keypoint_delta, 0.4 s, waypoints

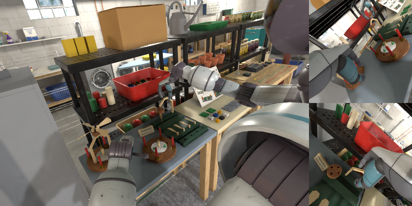R 25 544 1156, 0 100 4, -76 -3 65, 48, tips 21 24 153, 30 91 155, 6 92 154. L -205 618 649, -19 94 27, 6 28 -96, 16, tips 22 -33 153, 23 -84 155, 9 -54 93. Base. Camera 1546, -5 46 89, 99 11 0

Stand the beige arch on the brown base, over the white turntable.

R497517563488498485513501497t500500500i500501500m500499500 L500500500500501496499499504t500500500i500500500m500500500
